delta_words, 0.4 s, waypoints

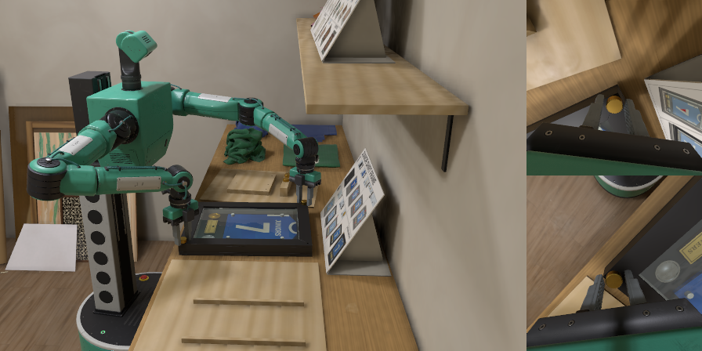R -263 777 1448, 0 100 1, 63 0 78, 33. L 149 776 1737, 0 100 0, 78 0 -62, 34. Base. Camera 831, 0 36 93, 100 1 0

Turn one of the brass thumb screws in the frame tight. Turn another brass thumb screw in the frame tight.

R left 1 ccw 50 close 33 L up 1 near 1 ccw 49 close 34 B500500500
